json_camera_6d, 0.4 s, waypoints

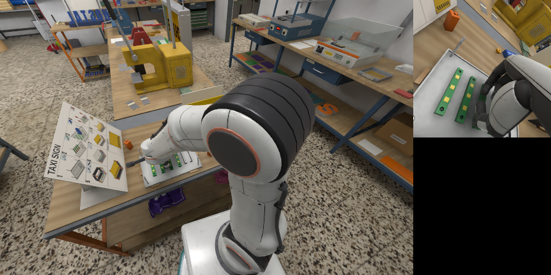R -202 116 806, 9 64 76, -29 -72 63, 5, tips 24 48 155, 25 86 157, 9 62 100, -14 57 88, -31 56 80. Base. Head -17 48. Camera 711, 0 -66 -75
{"arm": {"position": [-0.202, 0.116, 0.806], "rotation": [-0.953, 0.278, -0.119, -0.289, -0.717, 0.635], "gripper": 0.005, "thumb": [0.024, 0.048, 0.155], "index": [0.025, 0.086, 0.157], "middle": [0.009, 0.062, 0.100], "ring": [-0.014, 0.057, 0.088], "little": [-0.031, 0.056, 0.080]}, "base": [0.000, 0.000, 0.000], "head": [-0.294, 0.846]}

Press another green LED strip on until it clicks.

{"arm": {"position": [-0.189, 0.123, 0.822], "rotation": [-0.953, 0.281, -0.116, -0.289, -0.717, 0.635], "gripper": 0.002, "thumb": [0.024, 0.049, 0.155], "index": [0.025, 0.084, 0.157], "middle": [0.009, 0.062, 0.105], "ring": [-0.014, 0.057, 0.094], "little": [-0.030, 0.055, 0.084]}, "base": [0.000, 0.000, 0.000], "head": [-0.294, 0.846]}
